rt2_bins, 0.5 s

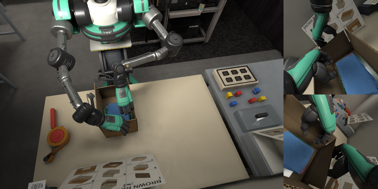R 657 -11 963, 14 0 -99, 2 100 0, 46, tips 15 16 124, 21 77 125, 4 77 125, -12 78 121, -28 79 109. L 547 27 958, 0 1 -100, -100 -6 0, 30, tips 15 -24 124, 21 -69 126, 4 -70 125, -13 -70 121, -27 -72 109. Base. Camera 924 60 1711, -50 9 -86, 17 98 0

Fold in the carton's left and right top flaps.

0 128 128 128 128 128 128 133 128 128 128 128 128 128 128 128 128 128 128 128 128 128 128 128 131 127 128 128 128 174 128 128 128 128 128 128 128 128 128 128 128 128 128 128 128 128 128 128
